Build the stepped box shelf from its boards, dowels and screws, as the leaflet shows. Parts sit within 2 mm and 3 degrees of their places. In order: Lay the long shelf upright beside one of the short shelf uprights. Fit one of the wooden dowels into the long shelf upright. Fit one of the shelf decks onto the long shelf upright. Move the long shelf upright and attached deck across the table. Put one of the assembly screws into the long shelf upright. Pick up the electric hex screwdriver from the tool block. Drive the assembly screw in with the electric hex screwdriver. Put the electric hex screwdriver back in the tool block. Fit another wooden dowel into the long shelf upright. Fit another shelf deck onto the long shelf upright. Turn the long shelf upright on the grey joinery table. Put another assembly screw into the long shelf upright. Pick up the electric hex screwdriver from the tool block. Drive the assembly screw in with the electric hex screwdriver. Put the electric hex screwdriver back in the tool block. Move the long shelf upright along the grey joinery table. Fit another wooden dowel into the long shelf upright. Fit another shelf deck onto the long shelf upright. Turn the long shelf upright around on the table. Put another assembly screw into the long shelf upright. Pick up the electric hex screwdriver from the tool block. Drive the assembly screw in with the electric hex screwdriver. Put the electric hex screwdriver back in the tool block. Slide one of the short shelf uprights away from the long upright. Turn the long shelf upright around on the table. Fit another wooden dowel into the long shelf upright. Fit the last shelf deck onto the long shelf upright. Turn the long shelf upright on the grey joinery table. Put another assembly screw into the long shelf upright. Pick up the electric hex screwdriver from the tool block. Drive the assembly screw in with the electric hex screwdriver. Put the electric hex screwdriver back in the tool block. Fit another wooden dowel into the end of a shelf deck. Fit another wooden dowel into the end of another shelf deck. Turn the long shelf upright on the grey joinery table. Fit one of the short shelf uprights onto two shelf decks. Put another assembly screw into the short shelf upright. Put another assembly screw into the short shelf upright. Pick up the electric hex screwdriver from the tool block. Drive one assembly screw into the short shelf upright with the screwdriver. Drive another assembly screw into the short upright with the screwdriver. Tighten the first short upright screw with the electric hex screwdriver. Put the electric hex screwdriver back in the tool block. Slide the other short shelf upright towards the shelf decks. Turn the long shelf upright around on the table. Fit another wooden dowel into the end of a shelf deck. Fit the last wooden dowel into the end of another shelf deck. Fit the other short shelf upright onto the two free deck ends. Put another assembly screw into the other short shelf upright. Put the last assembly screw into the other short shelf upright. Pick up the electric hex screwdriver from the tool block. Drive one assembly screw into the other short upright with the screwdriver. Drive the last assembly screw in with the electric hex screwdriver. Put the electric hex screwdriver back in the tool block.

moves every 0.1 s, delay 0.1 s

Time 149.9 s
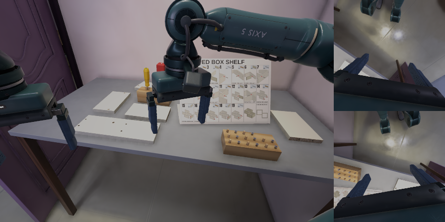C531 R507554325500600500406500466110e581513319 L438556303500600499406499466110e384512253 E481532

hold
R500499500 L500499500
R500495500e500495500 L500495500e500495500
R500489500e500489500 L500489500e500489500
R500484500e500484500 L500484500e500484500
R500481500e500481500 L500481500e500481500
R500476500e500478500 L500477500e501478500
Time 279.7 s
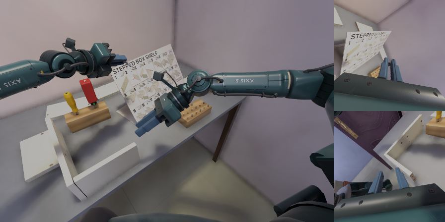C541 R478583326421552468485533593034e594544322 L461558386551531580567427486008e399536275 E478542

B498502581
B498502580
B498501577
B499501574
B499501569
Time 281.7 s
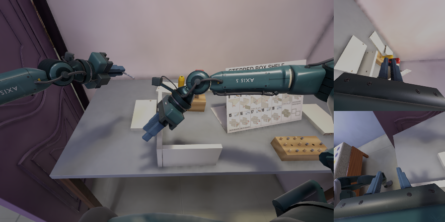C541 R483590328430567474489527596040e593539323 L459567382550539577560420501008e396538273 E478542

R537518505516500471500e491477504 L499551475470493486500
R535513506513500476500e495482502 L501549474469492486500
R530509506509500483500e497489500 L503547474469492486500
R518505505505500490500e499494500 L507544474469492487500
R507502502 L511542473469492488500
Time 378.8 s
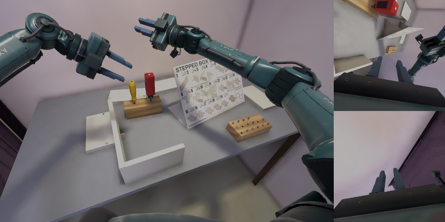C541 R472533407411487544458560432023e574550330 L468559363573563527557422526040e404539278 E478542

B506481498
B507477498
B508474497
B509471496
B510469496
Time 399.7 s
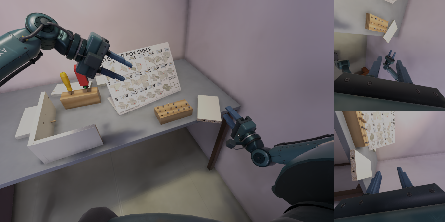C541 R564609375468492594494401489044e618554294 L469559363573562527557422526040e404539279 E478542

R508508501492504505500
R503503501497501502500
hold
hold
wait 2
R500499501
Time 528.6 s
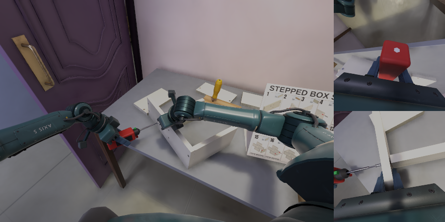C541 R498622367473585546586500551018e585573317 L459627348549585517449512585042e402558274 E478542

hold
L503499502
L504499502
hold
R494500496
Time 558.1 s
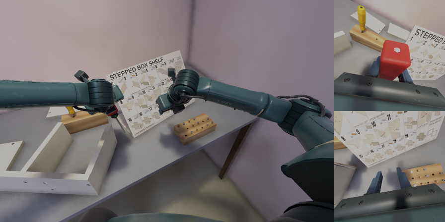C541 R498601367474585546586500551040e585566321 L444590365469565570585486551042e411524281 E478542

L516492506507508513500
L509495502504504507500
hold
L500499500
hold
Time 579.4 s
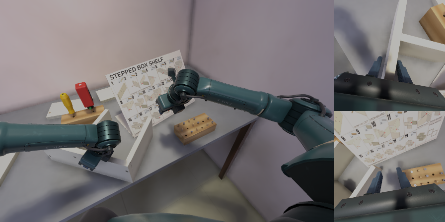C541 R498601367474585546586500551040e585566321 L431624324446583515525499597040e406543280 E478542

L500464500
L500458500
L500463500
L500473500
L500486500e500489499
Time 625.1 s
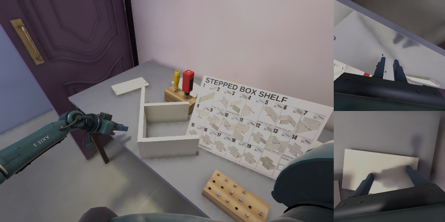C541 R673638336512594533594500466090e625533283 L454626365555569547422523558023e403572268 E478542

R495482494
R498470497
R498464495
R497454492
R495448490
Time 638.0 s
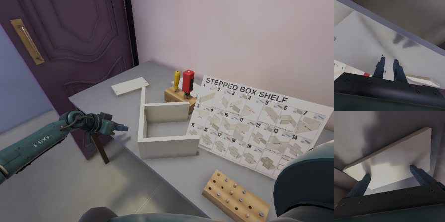C541 R641638302475595480565501424110e619521292 L454626365555569547422523557023e404572268 E478542

R475506469498500500500
R475506469
R475506469
R475506469498500500500
R474506470498502500500
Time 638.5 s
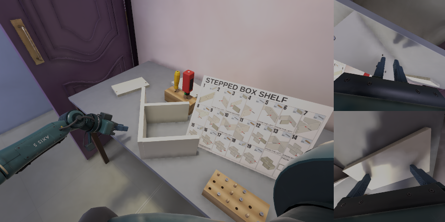C541 R628638286475595480564501423110e618514291 L454626365555569547422523558023e404572268 E478542

R473506472498504500500
R475506475498505500500
R478505479498505500500
R486495487498503500500
R494484494
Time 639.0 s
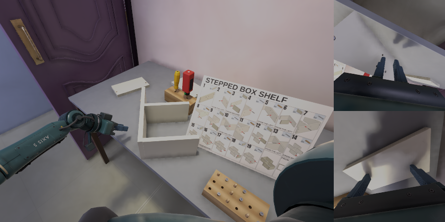C541 R616638274474595482559501419110e618511288 L454626365555569547422523558023e404572268 E478542

R501471500499500500500
R503463502
R507454505
R509449506e471460500
R508454505
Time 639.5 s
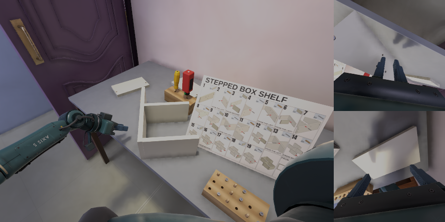C541 R616625273474595481558500419110e611496287 L454626364555569547422523557023e403571268 E478542

R505466504
R503482502
hold
hold
hold
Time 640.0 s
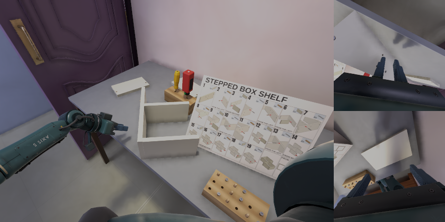C541 R619606275474595481558500419110e601485286 L454626364555569547422523557023e403571268 E478542

R500500501
hold
R500500500
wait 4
B501501499
B501503498
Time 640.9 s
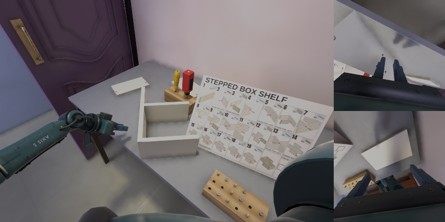C541 R619606276474595481558500419110e601486286 L454626364555569547422523557023e403571268 E478542

B502507495
B504511492
B506515489
B507519487
B508522484
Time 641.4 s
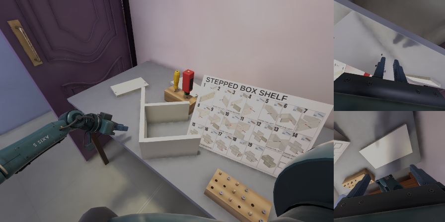C541 R619606276474595481558500419110e601486286 L454626365555569547421523557023e402572269 E478542

B509525482
B510527480
B511530478
B512533476
B513535475
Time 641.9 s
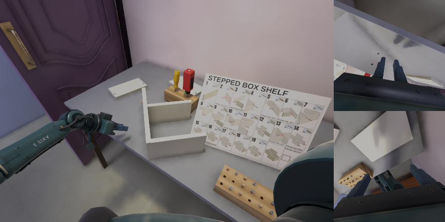C541 R619606276474595481558500419110e600486285 L454626364555569547421523557023e402571269 E478542

B513536474
B514537473
B514537472
B515538472
B515538472
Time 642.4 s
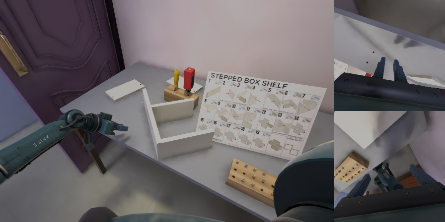C541 R619606276474595481558500419110e600486285 L454626365555569547421523557023e401571269 E478542

B514538472
B513537473
B513536474
B513534475
B512532476
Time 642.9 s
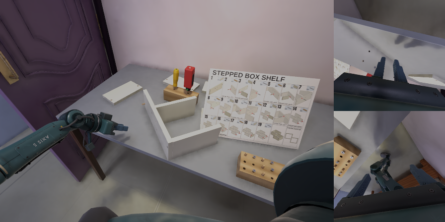C541 R619606276474595481558500419110e601486286 L454626365555569547422523557023e403571268 E478542

B511530478
B510527480
B509524482
B508521484
B507518487
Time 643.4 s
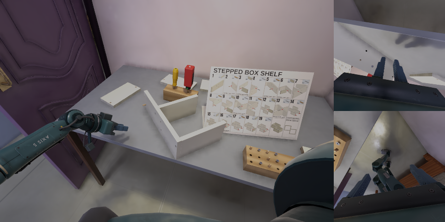C541 R619606276474595481558500419110e602486286 L454626364555569547422523557023e403571268 E478542

B505515490
B504511492
B502507495
hold
hold
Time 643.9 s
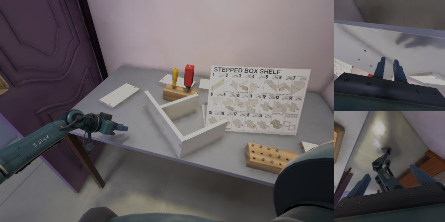C541 R619606276474595481558500419110e602486286 L454626364555569547422523558023e403571268 E478542

hold
hold
hold
R511503509503495500500
R523506519507488499500
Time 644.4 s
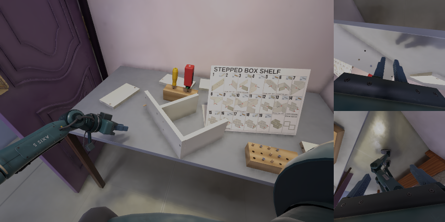C541 R619606276474595481559500419110e602486286 L454626364555569547422523557023e403571268 E478542

R534508529510483499500
R539507536512479499500
R541505541514477498500
R540502542515476497500
R539499544516475496500
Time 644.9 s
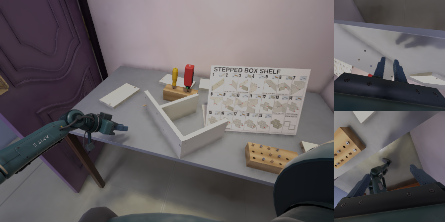C541 R636610292480598492581512443110e610492281 L454626364555569547422523557023e403571268 E478542

R538497545516474495500
R537495545516474493500
R536494545516474492500
R535494545516475492500
R533494544515477492500
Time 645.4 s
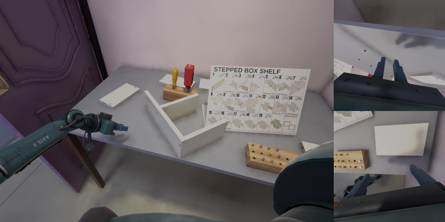C541 R658607319489598516599512497110e618502276 L454626364555569547422523557023e403571268 E478542

R528496536512481492500
R520498525508487493500
R511499513504493496500
R503499505502498499500
R500500501
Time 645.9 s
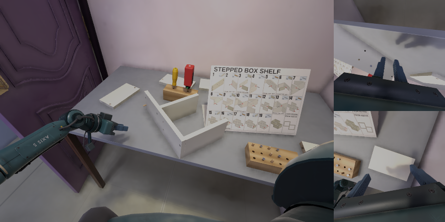C541 R669606333493595529597500524110e623513276 L454626364555569547422523557023e403571268 E478542

hold
hold
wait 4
R500513503
R499526506
R498537509
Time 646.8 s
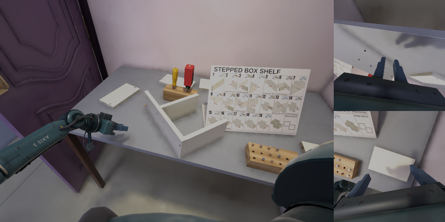C541 R669608333493595530597500523110e624515276 L454626365555569547422523557023e403572268 E478542

R499541510
R499541509
R499537508
R499528506
R500521503
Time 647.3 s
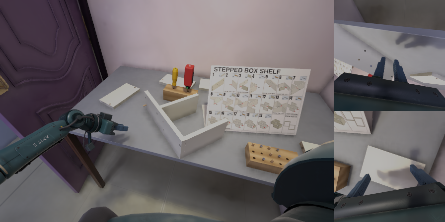C541 R668628338493595530597500523110e625532283 L454626364555569547422523557023e403571268 E478542

R501516501
R500515500
R500514500
R500513500
R500509500500499499500
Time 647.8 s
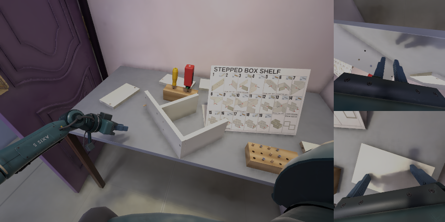C541 R668638339493595530597500523110e624540286 L454626364555569547422523557023e403571268 E478542

hold
hold
R495508488499497499500
R490508476497493498500
R486507467496490498500
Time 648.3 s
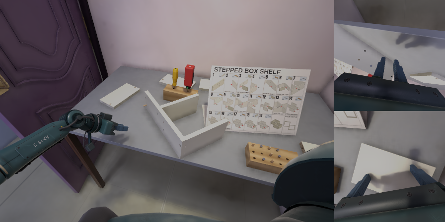C541 R668638338492595530597501525110e624540286 L454626365555569547422523557023e404572268 E478542

R485507464496489498500
R485507464497489498500
R485507464497489498500
R485507464496489498500
R485507465496489497500
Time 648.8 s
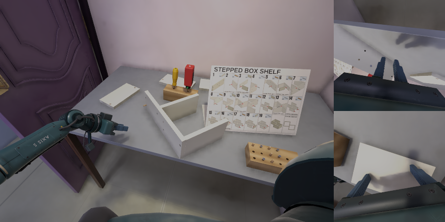C541 R661638321489596524591500541109e625528281 L454626365555569547422523558023e404572268 E478542

R485507468497490498500
R487505473498491498500
R492496484
R497484494499497499500
R500470498
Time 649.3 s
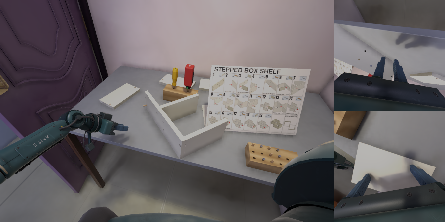C541 R655638306488598518584500554110e625520277 L454626365555569547422523558023e403572268 E478542

R501462497
R503453496e488464493
R504447494e484461492
R503452495e485467491
R501465496e489477493
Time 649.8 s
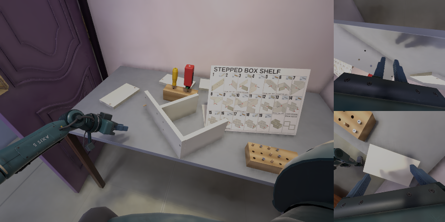C541 R656616304489598517583499556110e619503273 L454626364555569547421523557023e403571268 E478542

R501482498
hold
hold
R500500500
hold
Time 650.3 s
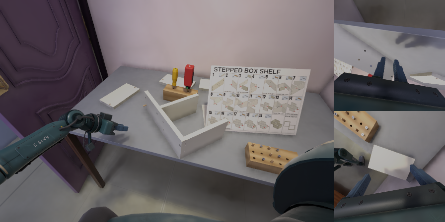C541 R656606303489598517583500556110e616497271 L454626364555569547421523557023e403572268 E478542

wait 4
R488496509503498503500 L493488497504502501500
R474492520506496506500 L485474494509504503500
R461489528508495508500 L476462492514505505500
R454487534509494510500 L472457490517506507500
R451486536510493511500 L469455488519508508500
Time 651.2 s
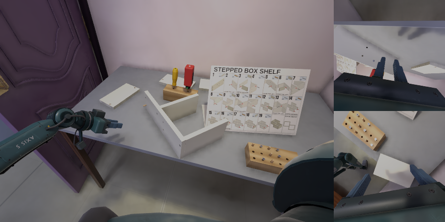C541 R649604308482596522581501559110e615494268 L450618363555566551423515562023e395568263 E478542

R450487537510493511500 L468455487520509508500
R451487537511493511500e502503497 L466458487521509508500
R451488537511493512500 L466462487521509508500
R451489536510493512500 L471470488518507506500
R451489536510494512500 L479480491513505505500
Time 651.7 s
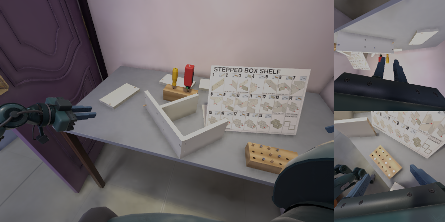C541 R620595330458583537571505570110e616494266 L431593355555551566435475572023e381564246 E478542

R450489537511494511500 L489490496507503503500
R450489537511493511500 L496497499
R451490536511493511500
R452491536511493512500e510526515
R451491536511493512500
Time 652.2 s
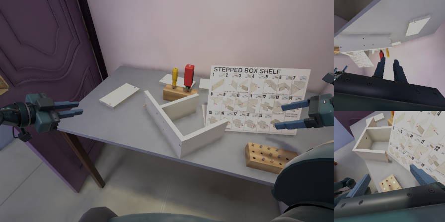C541 R592589349437564544560504580110e621504268 L425587353556545570441463572023e378564241 E478542

R451492535510494511500
R451492536511494511500
R451493536511493511500 L500500500501500500500
R452494535511493511500
R454494533510494511500
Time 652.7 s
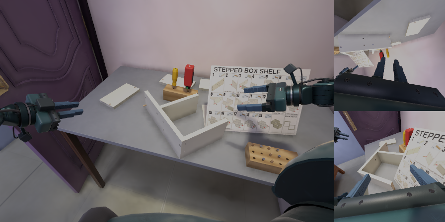C541 R568585367422542545550500586110e625524281 L425587353556545570440463572023e379564241 E478542

R463495527508495509500
R473497520506497506500
R486499511504499503500
hold
hold
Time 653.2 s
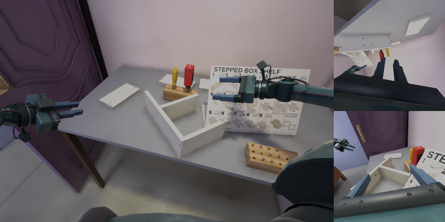C541 R548582381412522542542494591110e621542292 L425587353556545570440463571023e379564241 E478542

hold
hold
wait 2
R501501499
hold
R500500500
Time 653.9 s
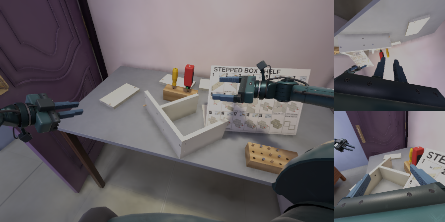C541 R548582381412522543542494590110e621542292 L425587353556545570441463571023e379564241 E478542

hold
hold
B500500497
B501501487
B501503472
L500501500 B502505457
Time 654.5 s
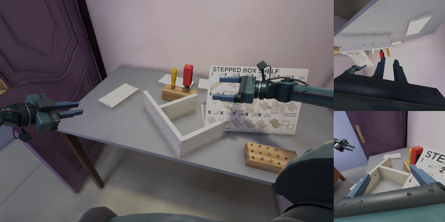C541 R548582381412522543542494590110e621542292 L425587353556545570441463571023e379564241 E478542

B503507445
L500500500 B504508436
B504508431
B504508428
B504508428
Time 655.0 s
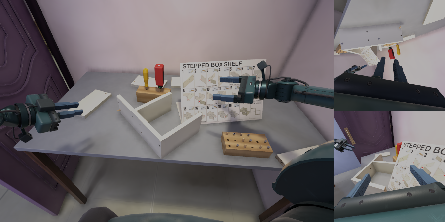C541 R548582381412522543542494590110e623542288 L425587353556545570441463571023e379564244 E478542

B504508431
B504508438
B503506448
B502505460
B501503474
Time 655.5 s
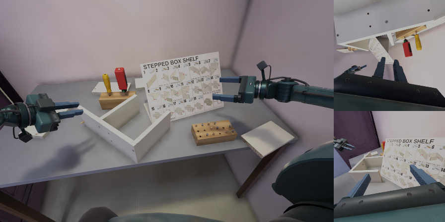C541 R548582381412522543542494590110e621542292 L425587353556545570441463571023e379564241 E478542

B500501489
hold
hold
hold
hold
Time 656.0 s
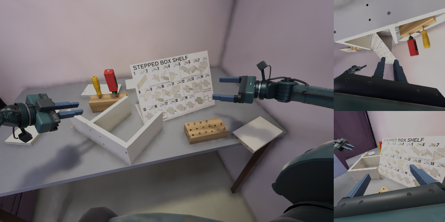C541 R548583381412522543542494590110e621542292 L425587353556545570441463571023e379564241 E478542

R502493490495499507460
R504487479490497514460
R507484472486497520460
R510483469483498525460
R513486469481501527460
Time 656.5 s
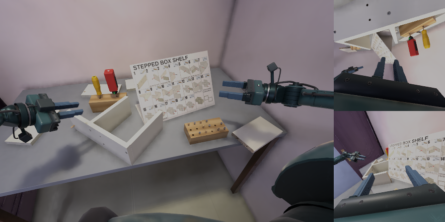C541 R550578373408511538539513591086e623538289 L425587353556545570441463571023e379564241 E478542

R515490471481503527467
R517494474482505526500
R519499477481508525500
R521505479481510525500
R523510480481512524500
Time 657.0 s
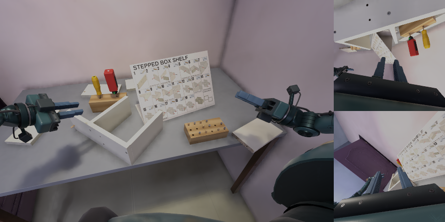C541 R560574357415479549525564572044e624529284 L425587353556545570441463571023e379564241 E478542

R525515482482515522500
R526520483482517521500
R528526483483519520500
R531532483483521518500
R533538483483523516500
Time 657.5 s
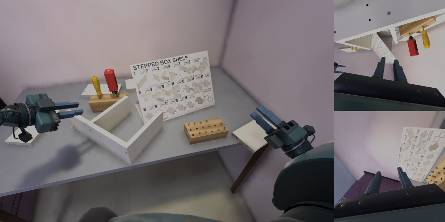C541 R575585347446472580511591540044e624529284 L425587353556545570441463571023e379564241 E478542

R533541482484524515500
R533545481485525511500
R532546480485524508500
R526539483486519505500
R518528487489514502500
